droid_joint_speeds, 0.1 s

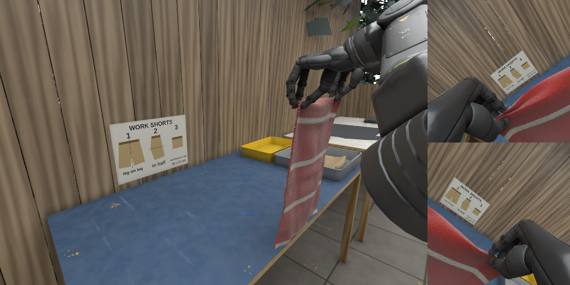R joints 120 30 -59 96 55 -99 53, 556 -129 452, 45 1 -89, 89 0 45, 1, tips 15 35 125, 25 49 125, 3 52 126, -13 47 122, -27 49 109. L joints 130 31 -73 95 62 -91 59, 556 109 451, 45 0 -89, -89 0 -45, 4, tips 15 -29 124, 22 -49 125, 3 -48 126, -13 -47 122, -28 -49 109. Torso joints 197. Base. Camera 315 612 491, 71 -65 -26, -68 -73 -3

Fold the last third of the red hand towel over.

[0.00, 0.00, 0.00, 0.00, 0.00, 0.00, 0.00, 1.00, 0.000, 0.000, 0.000, 0.000, 0.000, 0.000, 0.000, 0.000, 0.000, 0.000, 0.000, 0.000, 0.000, 0.000, 0.000, 0.00, 0.00, 0.00, 0.00, 0.00, 0.00, 0.00, 0.99, 0.000, 0.000, 0.000, 0.000, 0.000, 0.000, 0.000, 0.000, 0.000, 0.000, 0.000, 0.000, 0.000, 0.000, 0.000, 0.000, 0.000, 0.000, 0.00]
